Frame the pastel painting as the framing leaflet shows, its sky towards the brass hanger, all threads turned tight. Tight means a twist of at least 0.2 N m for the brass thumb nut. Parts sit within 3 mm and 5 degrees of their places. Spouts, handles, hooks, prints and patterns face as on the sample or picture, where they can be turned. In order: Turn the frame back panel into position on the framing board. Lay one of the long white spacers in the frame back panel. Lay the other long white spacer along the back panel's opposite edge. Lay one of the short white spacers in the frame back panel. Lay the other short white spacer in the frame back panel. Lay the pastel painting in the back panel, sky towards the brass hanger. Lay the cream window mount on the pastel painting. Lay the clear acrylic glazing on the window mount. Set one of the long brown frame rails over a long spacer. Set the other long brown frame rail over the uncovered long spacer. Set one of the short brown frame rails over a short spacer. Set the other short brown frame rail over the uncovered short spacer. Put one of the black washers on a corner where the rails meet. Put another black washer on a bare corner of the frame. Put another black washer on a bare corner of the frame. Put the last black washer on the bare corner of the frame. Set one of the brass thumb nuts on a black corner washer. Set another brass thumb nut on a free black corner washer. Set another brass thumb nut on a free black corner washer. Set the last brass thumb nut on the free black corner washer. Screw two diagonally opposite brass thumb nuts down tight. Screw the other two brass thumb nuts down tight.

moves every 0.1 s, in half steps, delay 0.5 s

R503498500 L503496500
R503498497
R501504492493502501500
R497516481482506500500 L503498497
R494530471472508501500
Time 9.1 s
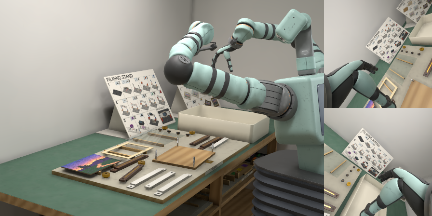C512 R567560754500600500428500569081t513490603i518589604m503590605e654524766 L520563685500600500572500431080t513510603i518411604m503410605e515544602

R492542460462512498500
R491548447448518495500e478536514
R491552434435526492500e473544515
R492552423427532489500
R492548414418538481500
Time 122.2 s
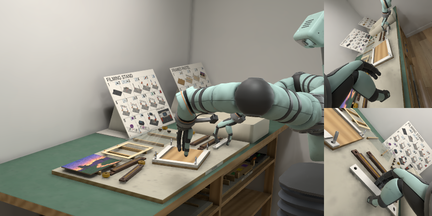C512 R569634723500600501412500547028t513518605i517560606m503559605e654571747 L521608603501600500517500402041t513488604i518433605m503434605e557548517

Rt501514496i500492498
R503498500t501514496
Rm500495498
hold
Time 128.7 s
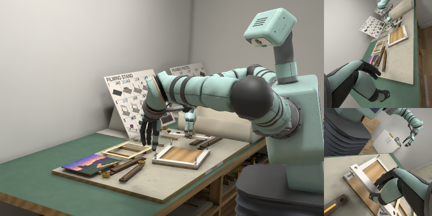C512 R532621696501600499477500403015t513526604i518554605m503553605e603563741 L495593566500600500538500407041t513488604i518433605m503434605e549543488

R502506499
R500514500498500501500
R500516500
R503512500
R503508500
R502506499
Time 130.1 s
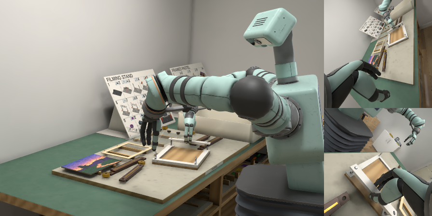C512 R532626696500600499477499403015t513526604i518554605m503553605e602566741 L495593566500600500538500407041t513488604i518433605m503434605e549543488

R501514502
R503522500
R503522500
R502520499
R502512499
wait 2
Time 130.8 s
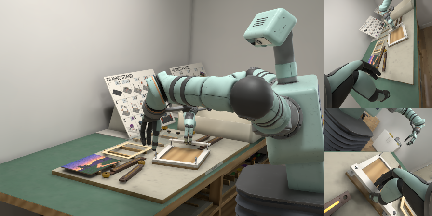C512 R532628696500600499477499403015t513526604i518554606m503553605e602567741 L495593566500600500538500407041t513488604i518433605m503434605e549543488

hold
hold
hold
hold
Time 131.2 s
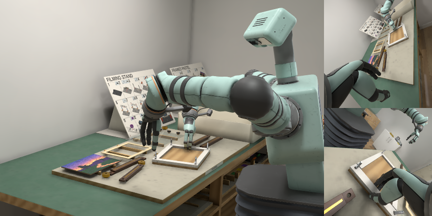C512 R532632696500600499477499403015t513526604i518554606m503553605e601569741 L495593566500600500538500407041t513488604i518433605m503434605e549543488

R500496500
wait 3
Rt500506498i500496499m500497499 L480506517502492499500t500506500i500495500m500495500
R502498499t501500500i500499500m500499500 L456514535505484496500t500511500i500489500m500489500
Rt500499500i500501500m500501500 L438522548506480495500t500514500i500487500m500486500
Rt500499500i500502500m500502500 L428526554505476493500m500490500
R503496500t500499500i500503500m500503500 L423526558506474495500
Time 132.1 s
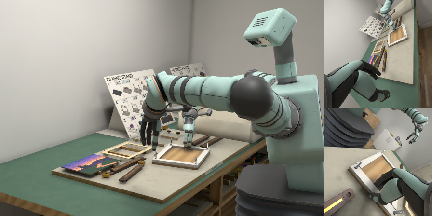C512 R532632696500600499477499403015t513526604i518554606m503553605e601569741 L495593566500600500538500407041t513488604i518433605m503434605e549543488

R503492500t500498500i500503500m500503500 L424526559505474496500
R504476499t500492500i500508500m500508500 L426526558505474496500
R500456497500502500500t500487500i500512500m500513500 L424524559507472496500e436520563
R485438492499514498500t499483500i500516500m500517500 L424526559507472496500e441522566
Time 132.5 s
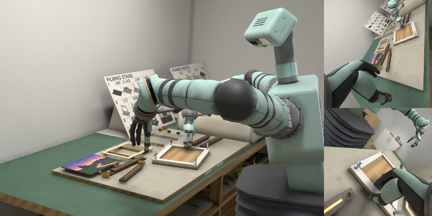C512 R532632696500600499477499403018t513524605i518555606m503554606e601569741 L487597572503600503546501411060t513497604i518424606m503424605e539546492

R466428482496526498500t499481500i500517500m500518500 L424526559506474495500e443528572
R450448472493538498500i500513500 L425528557506474495500e449530575
R436474465492548497500i500507499m500508499 L423526558506474498500e454528582
R432490464492552497500 L423526558506474498500e458526589
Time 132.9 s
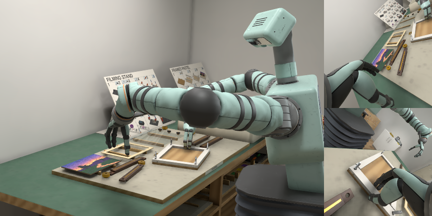C512 R532630696500600499477499403024t513521605i518559606m503558606e602568741 L470603585508599507563501422070t513502604i518420605m503419605e522553503

R432496464493554498500t500498500 L428530557506474495500e463532592
R432498464493554498500 L437544549505476496500
R431498462493552498500e443492480 L449556539504480499500
R431498462493552498500 L471552522503488500500
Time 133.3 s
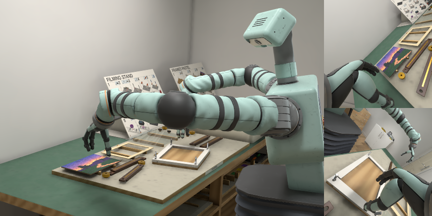C512 R525618693501600496460497409064t512502605i518578606m503578606e599564740 L453610598511598514577500436070t513502604i518420605m503419605e510558518

R432496461494554500500 L492540507
R432498461494554500500 L502522499
R432498461493552498500
R432498464493552498500
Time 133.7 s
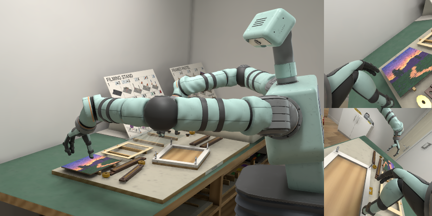C512 R509617685502599490427494432070t512498605i518580605m503581605e589564738 L437618611513597520587499451070t513502604i518420605m503419605e503565537

R432498464493554498500
R432498464494554500500
R432498464494554500500
R432500461493554498500
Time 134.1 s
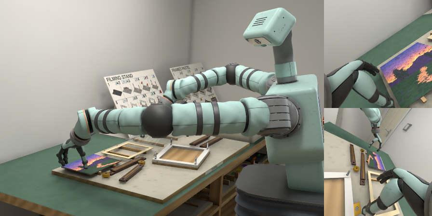C512 R493617676499599485406494466071t512498605i518580605m503581605e576562732 L433627614512597521590499456070t513502604i518420605m503419605e502570544

R433504462495552497500
R437520467496550498500
R446538470496544498500
R467544480497526500500
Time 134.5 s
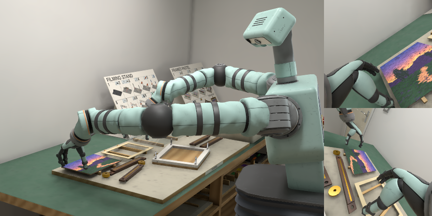C512 R478617668495598480400496506071t512498605i518580605m503581605e562562721 L432627614512597521590499456070t513502604i518420605m503419605e502570544

R491540492498510501500
R501524502
hold
hold
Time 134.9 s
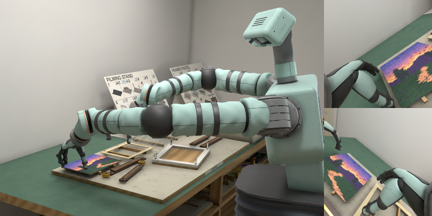C512 R462619660489597479410500544071t512498605i518580605m503581605e548565705 L432627614512597522590499456070t513502604i518420605m503419605e502570543

hold
L503498500
hold
hold
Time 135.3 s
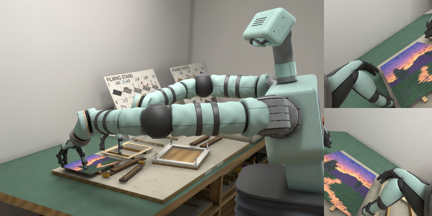C512 R458627658487597478416501554071t512498605i518580605m503581605e544570697 L432627614512597522590499456070t513502604i518420605m503419605e502570543

hold
hold
hold
L506496500
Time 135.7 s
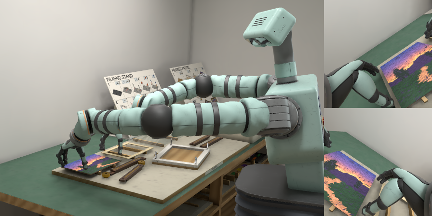C512 R458627658487597478416501554071t512498605i518580605m503581605e544570697 L432627614512597522590499456070t513502604i518420605m503419605e502570543

R504496502
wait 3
Rm500493500
Rm500494501
Rm499494501
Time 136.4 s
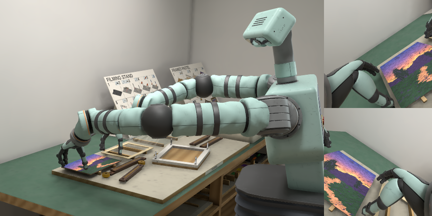C512 R458627658487597478416501554071t512498605i518580605m503581605e544570697 L433627614512597522590499456070t513502604i518420605m503419605e502570543

Rm500493499
Rm500493499
Rm500493499
Rm500493499
Rm500493499
Rm500493498
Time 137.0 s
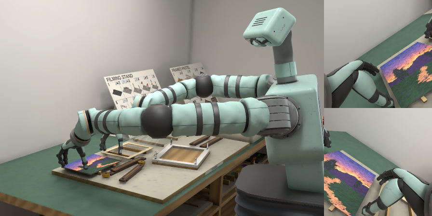C512 R458627658487597478416501554068t512498605i518580605m503576606e544570697 L433627614512597522590499456070t513502604i518420605m503419605e502570543

Rm500493498
Rm500493498
Rm501493498
Rm501494497 Lm500506500
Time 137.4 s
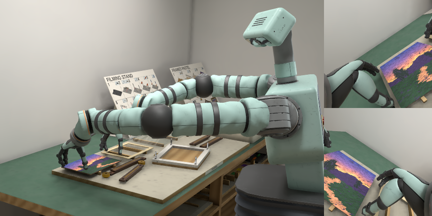C512 R458627658487597478416501554064t512498605i518580605m503567604e544570697 L433627614512597522590499456070t513502604i518420605m503419605e502570543

Rm500494497 Lm500507500
Rm500494497 Lm499503502
Rm500494497 Lm499507499
Rm500494497 Lm500507499
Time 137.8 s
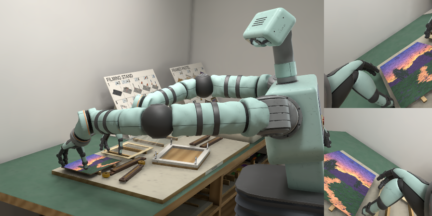C512 R458627658487597478416501554059t512497605i518580605m503559602e544570697 L433627614512597522590499456070t513502604i518420605m503419605e502570543

Rm500494496 Lm500507499
Rm500494496 Lm501507499
Rm501495496 Lm500507498
Rm501495496 Lm500507498
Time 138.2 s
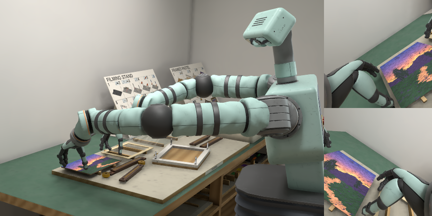C512 R458627658487597478416501554056t512498605i518580605m504551599e544570697 L433627614512597522590499456067t513502604i518420605m503425606e502570543

Rm500495496 Lm500507498
Rm500495496 Lm501507498
Rm499496496 Lm501507498
Rm499496496 Lm500507497
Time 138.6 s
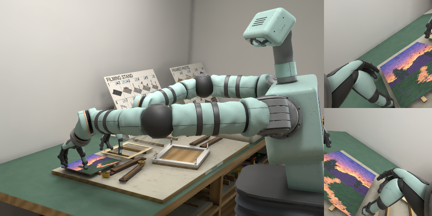C512 R458627658487597478416501554052t512498605i518580605m504544594e544570697 L433627614512597522590499456064t513502604i518420605m503432605e502570543

R504498499m500496495 Lm500506497
R506506500502502499500m500496495 L503504500m500506497
R506516500m500496495 L502514499m500506497
R504520499m501496495e496510493 L504518499m500506497
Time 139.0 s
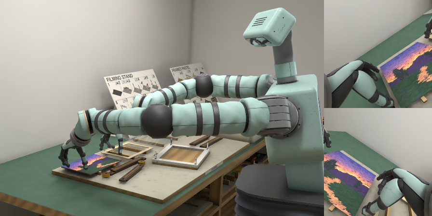C512 R458627658487597478416501554049t512497605i518581605m504537589e544570697 L433627614512597522590499456059t513502604i518420605m503441602e502570543

R503520500e496510493 L504518499m500506496
R502514499 L505512503m501506496
R500508494500502500500 L507506508m501505496
R499504493 L508502509500498500500m500505496
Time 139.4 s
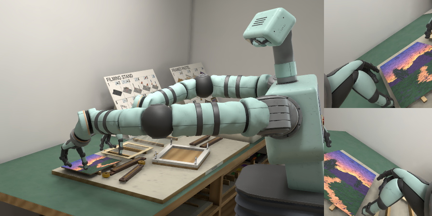C512 R458628658487597479416501555047t512497605i518581605m504533584e544570697 L433628614512597522590499456055t513502604i518420605m504449599e502571543

R499498493500502500500 L508498506m500505496
R499496493t502501500 L509496508500498500500m500505496
R498498491498502501500t504500500i500499501 L508496509500498500500t503500501i500499500m501505496
Ri500497501 Lt505500501m500504495
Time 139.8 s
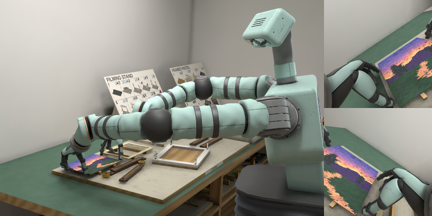C512 R458632658487597479417501555045t512497605i518581605m505529579e543572696 L433632614512597522590499456051t513502604i518420605m504456594e501573544

Rt504501500 L507496508t505499501i502499500m500504495
Rt504501500i503498501 Li504499500m500504495
Lt506498500m500504495
hold
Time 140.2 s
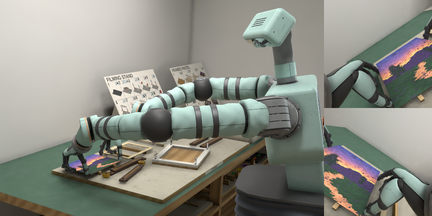C512 R457633656487597479417501556044t510498605i517581605m505529579e543573694 L433633615511597522590499457049t510502604i517420605m504463590e501573545

hold
hold
hold
R503486495 L507486508
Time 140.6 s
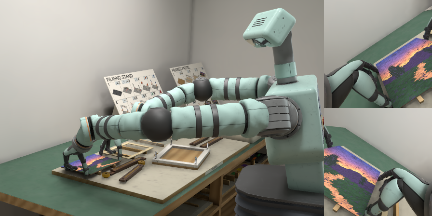C512 R457633656487597479418501557044t508498604i516580606m505529579e542573694 L433633615511597521590499457046t509502605i517419605m504468584e501573545

R503472495 L509472508
R507450496500498500500 L516452507500498500500
R515436495500496500500 L524436506501496502500
R523448499500494500500 L535446507501496502500
R530466501497492500500 L543466508502494499500
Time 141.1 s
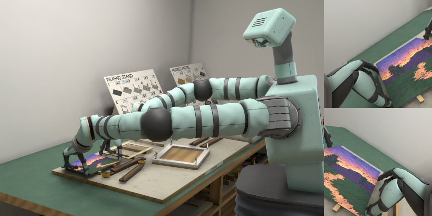C512 R457633656487597479418501557044t508498604i517580606m505529579e542573694 L433633615511597521591499458044t510501604i517418605m504470580e501573545

R530480501497492500500 L546482508502494499500e504476486
R531490502499492498500 L546490508500494500500
R533494501500490500500 L546494508500494500500
R533496501500490500500 L549494508502494499500
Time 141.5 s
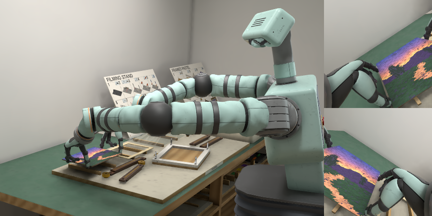C512 R458625656487597480418501557044t508498604i517580606m505529579e543568696 L435624615511597521591499459044t509500604i518418605m504470580e502567542

R533496501499490498500 L549496508502492499500
R534494500497490500500t506500501i502503499e514492522 L551496507500492500500
R535494501497490500500t506501501i503503499 L552496508502492499500
R537496503500490500500t505502502i504503499 L553496510502492499500
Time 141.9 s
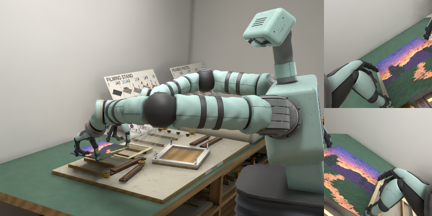C512 R464621658488597479415501553044t508498604i517580606m505529579e547565703 L444620616509597522593499464044t509500604i518418605m504470580e503561537

R537496503500490500500i504502499 L555496508500492500500
R538496502499490498500t505500501i504500500 L556496507500492500500
R541496502499490498500t506496499i504498500 L559496507502492499500
R541496502500488500500 L560496509502492499500e500492506
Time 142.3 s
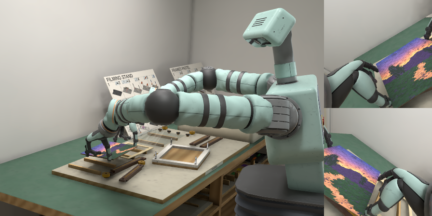C512 R471620659489597478412501547044t508498604i517581606m505529579e550564709 L453620616508597522595499470044t509500604i518418605m504470580e504559533

R541496502500488500500 L560496509500492500500e499488508
R541496502497488500500 L560496509500490500500t505503500i500503500m500501498
R542496503497488500500 L562496510502490499500t505504500i500504500
R544498502500488500500 L563498509502492499500i501505501
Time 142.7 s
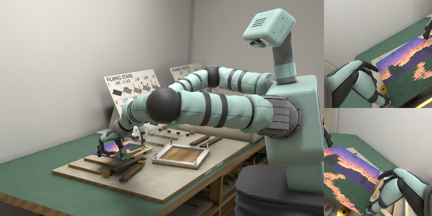C512 R479620661491597478409501541043t507501605i517584604m505529579e555562715 L463620616506597523597500477043t509500604i518417605m504470580e505558531

R543498500500488500500 L563498509500492500500t505502500i503504501
R543496500499488498500 L560498509499490498500t505500501i503502501
R543496500499488498500 L560496509500490497500t505498501i503501501
R540496500500490500500 L559496507500490500500
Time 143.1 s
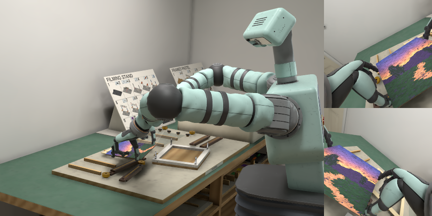C512 R487620663492597477406501534044t508498604i518582604m505529579e561562721 L475620617504597524599500484044t509501604i517418605m504470580e505555531

R534496500500490500500 L551498507500492500500
R527496498500492500500 L539496509502496499500
R516496494 L524496506502498499500
hold
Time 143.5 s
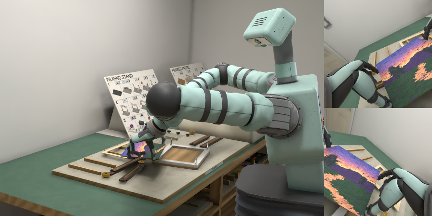C512 R496620664495597476403501526045t508498604i518582605m505529579e567561726 L488620618502597524600500492045t508504604i516421605m504471579e504555534

L503498503500500500500
hold
hold
hold
